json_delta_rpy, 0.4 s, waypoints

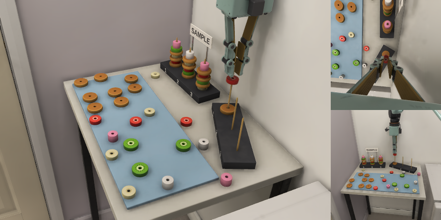R 413 -915 178, 0 0 -100, -5 -100 0, 16. Camera -300 -356 659, 73 -36 -58, -42 -91 2

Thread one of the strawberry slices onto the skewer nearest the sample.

{"arm": {"position": {"x": 0.1, "y": 0.0, "z": -57.2}}}
